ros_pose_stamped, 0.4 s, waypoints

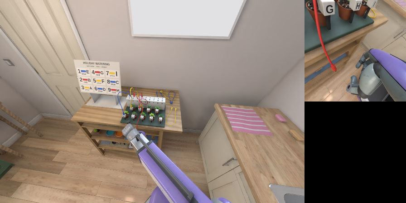R 407 442 882, 2 35 -94, 53 -80 -28, 9, tips 17 28 104, 18 68 105, 6 36 87, -9 31 78, -18 32 70. Base. Head 18 43. Camera 34 199 1686, 70 23 -68, 31 -95 0
pose: {position: {x: 0.4073, y: 0.4420, z: 0.8816}, orientation: {x: -0.947, y: -0.267, z: -0.059, w: 0.167}}
gripper: {position: 0.0089}
thumb: {thumb_x: 0.0173, thumb_y: 0.0281, thumb_z: 0.1036}
index: {index_x: 0.0179, index_y: 0.0676, index_z: 0.1049}
middle: {middle_x: 0.0065, middle_y: 0.0363, middle_z: 0.0869}
ring: {ring_x: -0.0086, ring_y: 0.0314, ring_z: 0.0781}
little: {little_x: -0.0183, little_y: 0.0322, little_z: 0.0699}
base: {forward: 0.0000, left: 0.0000, turn_left: 0.000}
head: {pan: 0.320, tilt: 0.744}

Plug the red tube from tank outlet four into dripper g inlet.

pose: {position: {x: 0.4354, y: 0.4677, z: 0.8508}, orientation: {x: -0.947, y: -0.261, z: -0.054, w: 0.178}}
gripper: {position: 0.0092}
thumb: {thumb_x: 0.0180, thumb_y: 0.0276, thumb_z: 0.1036}
index: {index_x: 0.0179, index_y: 0.0677, index_z: 0.1049}
middle: {middle_x: 0.0062, middle_y: 0.0364, middle_z: 0.0864}
ring: {ring_x: -0.0086, ring_y: 0.0313, ring_z: 0.0777}
little: {little_x: -0.0180, little_y: 0.0324, little_z: 0.0698}
base: {forward: 0.0001, left: 0.0000, turn_left: 0.000}
